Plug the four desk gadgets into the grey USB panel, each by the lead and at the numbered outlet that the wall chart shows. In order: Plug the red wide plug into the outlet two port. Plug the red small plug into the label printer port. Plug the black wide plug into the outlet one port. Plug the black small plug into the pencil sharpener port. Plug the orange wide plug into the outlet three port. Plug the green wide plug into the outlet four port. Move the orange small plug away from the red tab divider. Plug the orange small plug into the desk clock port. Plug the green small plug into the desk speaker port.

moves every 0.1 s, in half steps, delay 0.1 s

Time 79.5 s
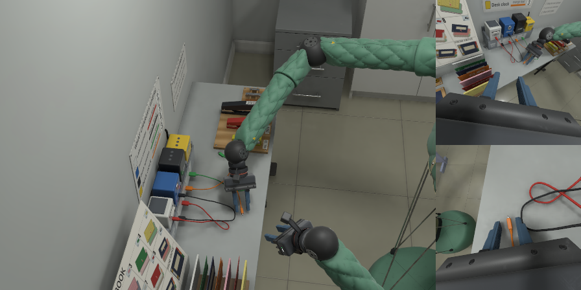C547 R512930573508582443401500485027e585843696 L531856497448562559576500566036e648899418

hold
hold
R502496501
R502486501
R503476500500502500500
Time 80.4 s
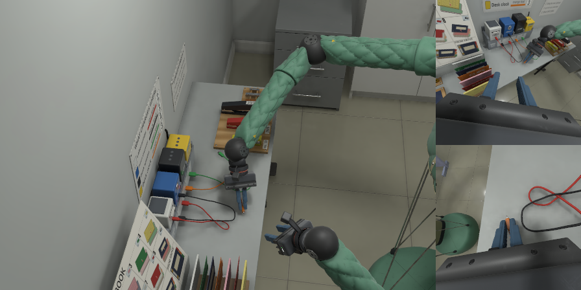C547 R512926572509581443401503488008e585841696 L531856497448562559576500566036e648899418

R507498492499510489500
R508496491498510490500
R509496489498510490500
R508496491498510490500
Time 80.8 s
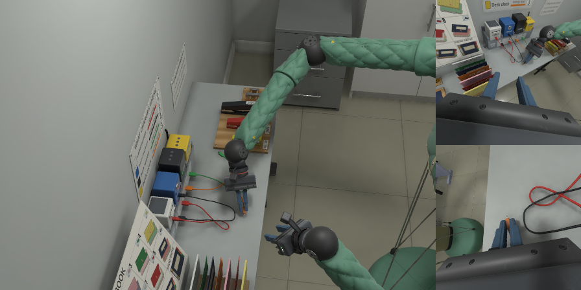C547 R513926570511580441401510495008e584842695 L531856497448562559576500566036e647899418

R508496491501510490500
R508496491501510490500
R508496488499510489500
R508498491498510490500
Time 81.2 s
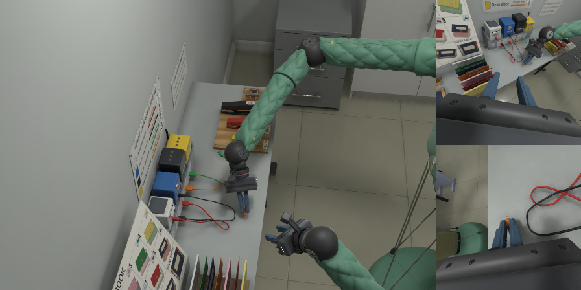C547 R514926568513579440402518502008e584842694 L531856497448562559576500566036e648899418

R508496491498510490500
R508496491498510490500
R506496490498510490500
R507496492499510492500
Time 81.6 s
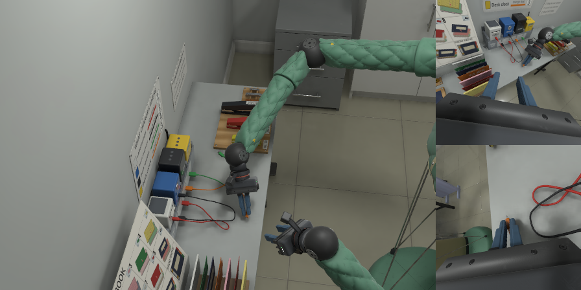C547 R515926565514577438404525509008e584843693 L531856497448562559576500566036e647899418

R508496491499510489500
R508496491499510489500
hold
hold
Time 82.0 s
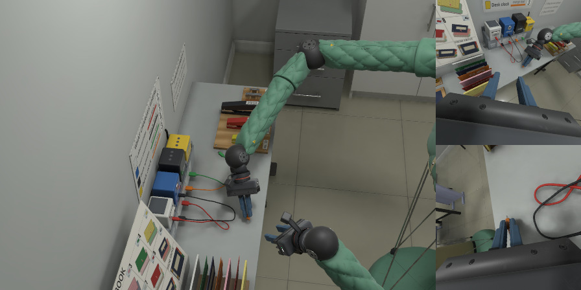C547 R516926563516576437407532516008e583843692 L531856497448562559576500566036e648899418

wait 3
R502496501
hold
hold
R504496495500504497500
R507496492499508492500
R508496491498510490500
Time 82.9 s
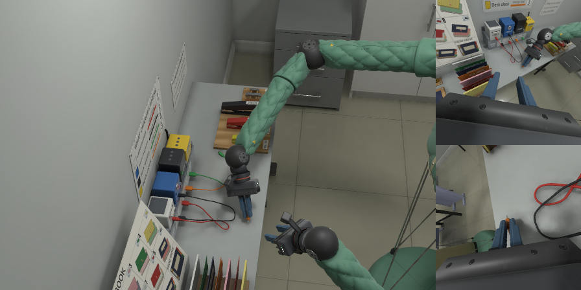C547 R517926562516576437408534517008e583843692 L531856497448562559575500566036e647899418

R508496491498510490500
R508496491498510490500
R506496490499510489500
R506498490499510489500
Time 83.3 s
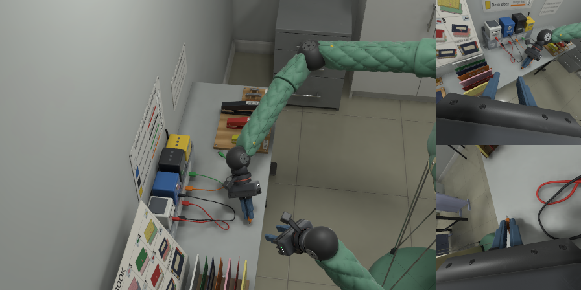C547 R518926560517574435412541524008e583844691 L531856497448562559576500566036e647899418

R507500492499508492500
R507506495500506494500
R504508498500504497514
R503506500
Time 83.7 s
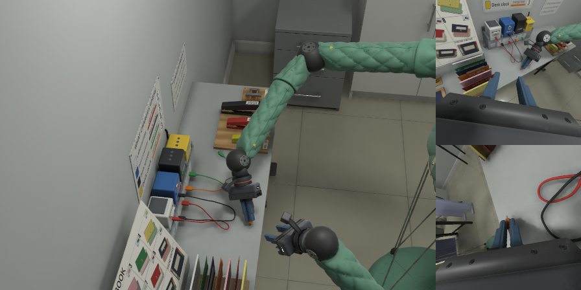C547 R518927559518573434416546528008e583845690 L531856497448562559576500566036e647899418

hold
R503498500
R503496500500500500512
R503496503500500506500
